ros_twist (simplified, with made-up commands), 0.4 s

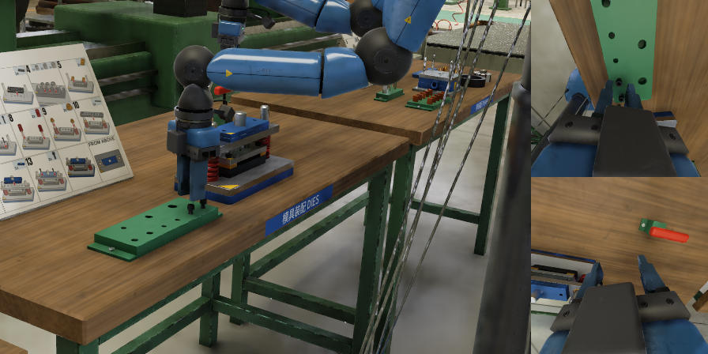R 567 -267 188, 5 0 -100, 3 -100 0, 65. L 517 264 65, 0 0 -100, 77 -64 -1, 25. Base. Camera 203 1577 529, 13 -94 -30, -99 -16 7

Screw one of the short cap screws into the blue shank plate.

right_twist: {linear: {x: 0.002, y: -0.002, z: 0.000}, angular: {x: 0.00, y: 0.00, z: 0.04}}
right_gripper: {position: 0.065}
left_twist: {linear: {x: -0.001, y: 0.002, z: -0.016}, angular: {x: -0.02, y: -0.01, z: 0.00}}
left_gripper: {position: 0.025}
cmd_vel: {linear: {x: 0.000, y: 0.000}, angular: {z: 0.000}}
